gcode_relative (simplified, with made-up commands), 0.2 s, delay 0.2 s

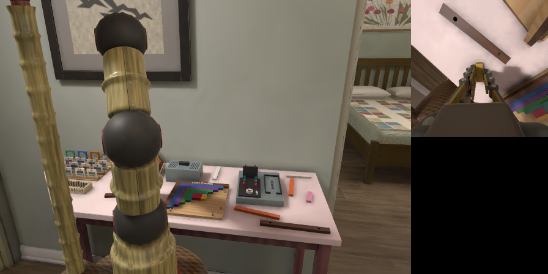R 308 248 22, -1 0 -100, 93 -38 -1, 17. Base. Camera -419 -391 596, 85 41 -33, 43 -90 -1

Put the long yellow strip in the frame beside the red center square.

G91 G1 X1.2 Y-1.5 Z13.0 A0.0 B-0.4 C1.0 S11.2
